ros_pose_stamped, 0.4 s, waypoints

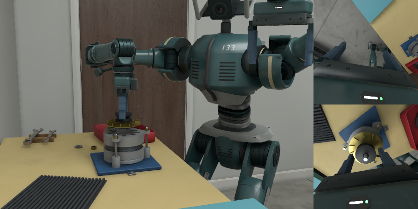R 420 -154 168, 1 0 -100, -78 -62 -1, 72. L 455 352 356, 0 0 -100, 0 -100 0, 110. Base. Camera 1206 612 381, -77 -61 -17, -62 78 1
right_pose: {position: {x: 0.4196, y: -0.1538, z: 0.1681}, orientation: {x: -0.901, y: 0.434, z: -0.005, w: 0.002}}
right_gripper: {position: 0.0722}
left_pose: {position: {x: 0.4551, y: 0.3521, z: 0.3562}, orientation: {x: 1.000, y: 0.001, z: 0.000, w: 0.000}}
left_gripper: {position: 0.1100}
base: {forward: 0.0000, left: 0.0000, turn_left: 0.000}

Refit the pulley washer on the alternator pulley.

right_pose: {position: {x: 0.4175, y: -0.1716, z: 0.2242}, orientation: {x: -0.899, y: 0.438, z: -0.004, w: 0.002}}
left_pose: {position: {x: 0.4550, y: 0.3522, z: 0.3562}, orientation: {x: 1.000, y: 0.001, z: 0.000, w: 0.000}}
base: {forward: -0.0001, left: 0.0000, turn_left: 0.000}
